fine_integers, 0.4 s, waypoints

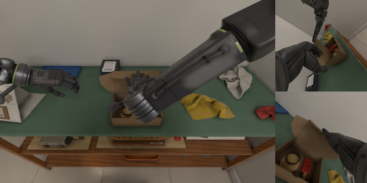R 463 7 196, 35 1 -94, 94 2 35, 23, tips 47 87 62, 23 116 87, 4 129 86, -14 118 86, -33 103 73. L 435 243 230, 25 -23 -94, -15 95 -28, 40, tips 12 -13 104, 17 -66 105, 3 -66 106, -11 -66 102, -23 -68 92. Base. Head 0 46. Camera 134 3 547, 70 0 -72, 0 -100 0
46292,667,19570,20011,20520,3690,2267,4664,8725,6222,2293,11623,8659,365,12881,8596,-1441,11810,8551,-3331,10258,7261,43524,24315,22966,-2743,28773,-3802,3968,1236,-1340,10425,1745,-6557,10531,342,-6578,10553,-1082,-6558,10186,-2332,-6766,9166,0,0,0,-3,7979

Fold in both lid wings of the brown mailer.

47511,-6847,24062,14380,23847,5998,2287,4712,8710,6245,2185,11856,8325,385,12767,8539,-1441,12120,8243,-3336,10383,7130,43402,24267,23040,-2621,28741,-3667,3991,1240,-1409,10414,1747,-6540,10529,344,-6584,10549,-1080,-6602,10183,-2321,-6718,9155,-6,13,-2,-10,7979
